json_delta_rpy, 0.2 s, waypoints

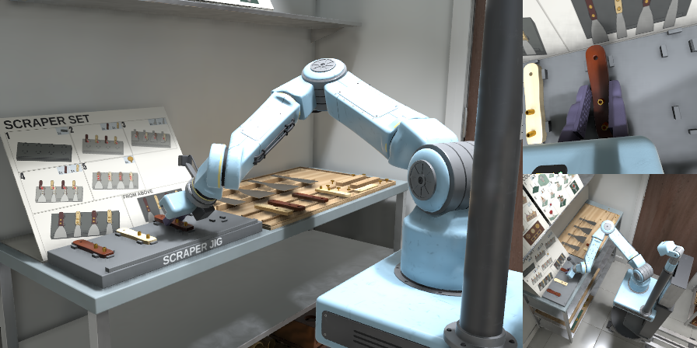R 592 139 46, 74 1 -67, 1 -100 0, 23. Base. Camera -248 843 363, 64 -74 -20, -76 -65 0

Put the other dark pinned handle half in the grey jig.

{"arm": {"position": {"x": -1.5, "y": 0.6, "z": -1.7}, "rotation": {"roll": 0.1, "pitch": 1.0, "yaw": -0.5}, "grip": 0.00}}
